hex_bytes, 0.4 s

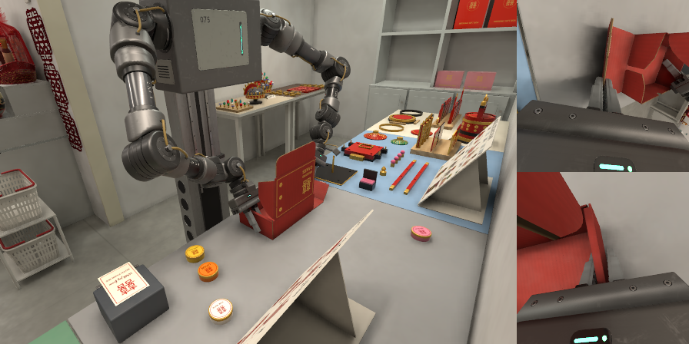R -18 554 754, 42 82 -39, -69 1 -72, 16. L 188 528 1026, -29 79 -53, -63 -58 -52, 4. Base. Camera 577, -2 43 90, 100 4 0

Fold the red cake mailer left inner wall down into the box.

800800800800800800DB885595270285A8097F5FF2800800800
